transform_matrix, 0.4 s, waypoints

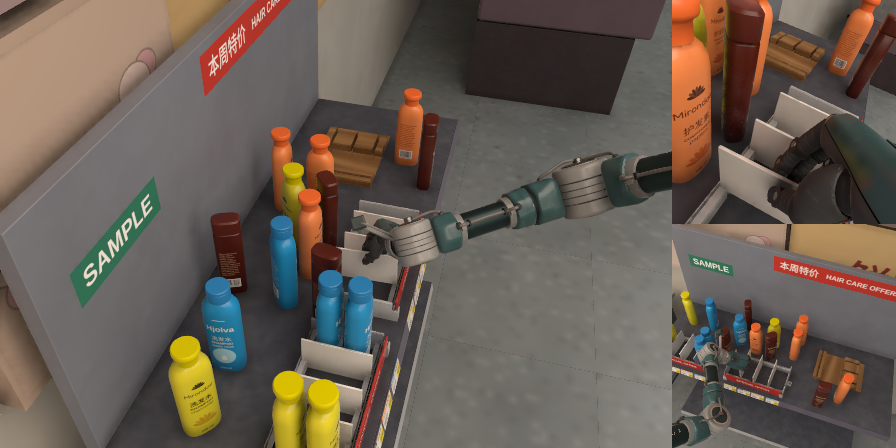R 654 -54 83, 39 9 -92, 44 -89 10, 0, tips 15 40 124, 22 55 125, 4 53 125, -12 51 121, -28 52 110. Base. Camera 193 752 975, 42 -63 -65, -83 -56 1
matrix: 0.810 0.441 0.387 0.654 0.442 -0.892 0.090 -0.054 0.385 0.098 -0.918 0.083; gripper: 0.000; thumb: 0.015 0.040 0.124; index: 0.022 0.055 0.125; middle: 0.004 0.053 0.125; ring: -0.012 0.051 0.121; little: -0.028 0.052 0.110
base: 0.000 0.000 0.000

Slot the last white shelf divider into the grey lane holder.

matrix: 0.788 0.444 0.426 0.650 0.441 -0.891 0.112 -0.055 0.429 0.100 -0.898 0.077; thumb: 0.015 0.056 0.118; index: 0.021 0.046 0.121; middle: 0.005 0.049 0.123; ring: -0.012 0.049 0.121
